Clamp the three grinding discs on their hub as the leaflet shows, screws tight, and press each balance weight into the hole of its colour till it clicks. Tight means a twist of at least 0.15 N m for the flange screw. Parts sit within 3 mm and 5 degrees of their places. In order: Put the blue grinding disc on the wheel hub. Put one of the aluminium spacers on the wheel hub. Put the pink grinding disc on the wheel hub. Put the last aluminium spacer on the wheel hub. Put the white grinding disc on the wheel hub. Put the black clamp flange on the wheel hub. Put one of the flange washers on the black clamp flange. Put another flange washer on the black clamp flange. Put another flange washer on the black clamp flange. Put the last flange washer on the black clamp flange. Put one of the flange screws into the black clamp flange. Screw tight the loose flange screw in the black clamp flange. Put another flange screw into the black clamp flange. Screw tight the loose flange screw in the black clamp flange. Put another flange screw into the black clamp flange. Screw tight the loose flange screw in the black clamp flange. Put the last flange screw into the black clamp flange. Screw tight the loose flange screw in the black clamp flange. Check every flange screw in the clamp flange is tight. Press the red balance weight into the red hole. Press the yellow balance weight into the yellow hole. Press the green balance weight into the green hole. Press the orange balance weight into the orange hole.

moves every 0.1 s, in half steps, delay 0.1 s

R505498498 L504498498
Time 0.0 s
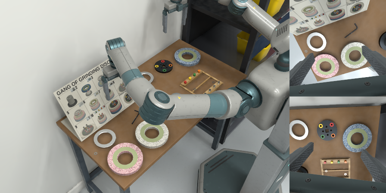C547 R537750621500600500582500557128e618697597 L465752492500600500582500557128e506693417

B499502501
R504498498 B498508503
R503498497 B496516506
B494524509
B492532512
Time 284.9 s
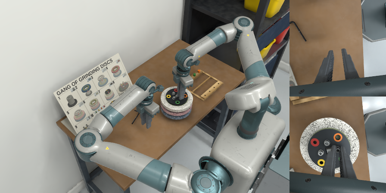C547 R541789517500600500522500403010e615709557 L495785469500600500572500430022e444727401

R501498498500640500500
R501498498500638500500e496480494
R501498498500638500500
R501498498502640501500
R501498498502640501500e494484495
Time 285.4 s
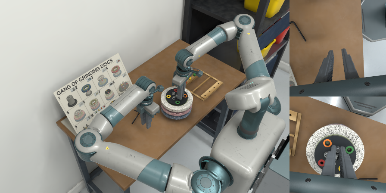C547 R541789517500600500427500432010e615705556 L495785468500600500572500430022e444727401

R501498498500640500500
R501498498500640500500e495478493
R501498498500640500500
R501498498500640500500
R501498498500622500500e493480492
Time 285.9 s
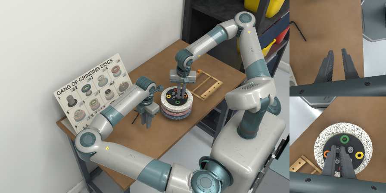C547 R541789517500600500405500530010e614701554 L495785468500600500572500430022e444727401

R499498497500580500500
hold
hold
hold
hold
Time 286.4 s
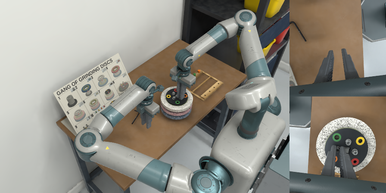C547 R541789517500600500428500569010e614699554 L495785469500600500572500430022e444727401

R501498498500500500510
R501498498500500500509
hold
hold
R502498496502482501500
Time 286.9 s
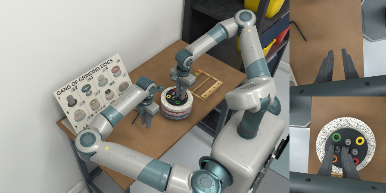C547 R541789518500600500428500569019e614699554 L495785469500600500572500430022e444727401

R500498496502440501500
R499498497500398500500
R501498498500372500500e499520506
R501498498500362500500
R501498498500360500500
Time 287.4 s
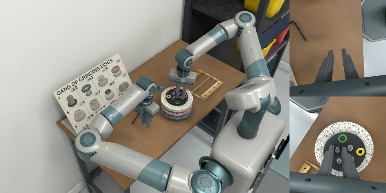C547 R541789518500600500401500517019e614701555 L495785469500600500572500430022e444727401

R501498498500360500500
R499498497500360500500e496522507
R501498498502360501500
R500498496502360501500e494516504
R502498496500360500500
